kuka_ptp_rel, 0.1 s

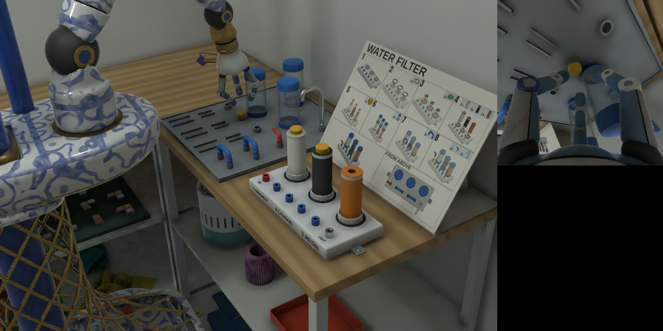R joints -16 35 -2 118 3 15 0, 499 109 81, 20 5 -98, 96 20 20, 39, tips 0 -28 146, 24 14 146, -24 14 147. Torso joints 584. Base. Camera -135 -1278 782, 36 77 -52, 89 -45 -6

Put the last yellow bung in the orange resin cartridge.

PTP_REL {A1 0.12, A2 1.37, A3 0.16, A4 -0.03, A5 0.06, A6 -1.31, A7 -0.06}
GRIP(39.6)
